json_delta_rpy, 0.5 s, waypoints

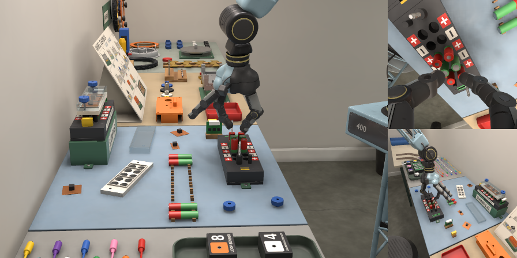R 450 -233 113, -9 -13 -99, 60 -80 5, 22, tips 0 -24 176, 30 122 160, 0 21 178, -30 121 160. Camera 1043 862 558, -37 -86 -35, -92 39 0

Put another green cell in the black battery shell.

{"arm": {"position": {"x": 123.4, "y": -24.2, "z": -22.7}, "rotation": {"roll": 4.9, "pitch": -4.5, "yaw": 24.4}, "grip": 0.38, "thumb": {"thumb_x": 0.0, "thumb_y": -19.9, "thumb_z": 0.1}, "index": {"index_x": 0.0, "index_y": 3.2, "index_z": -3.2}, "middle": {"middle_x": 0.0, "middle_y": 20.3, "middle_z": 0.0}, "ring": {"ring_x": 0.0, "ring_y": 3.7, "ring_z": -3.3}}}
